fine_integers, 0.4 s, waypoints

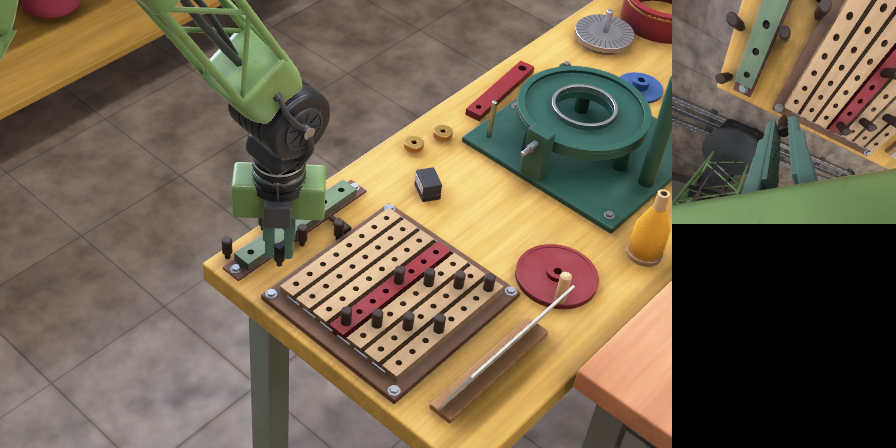R 763 -74 82, 0 0 -100, 68 -73 0, 12. Camera 75 -783 1134, 53 47 -71, 69 -72 4
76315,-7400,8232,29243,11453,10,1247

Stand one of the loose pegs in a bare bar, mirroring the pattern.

79631,-13450,8346,27644,14965,-5,28
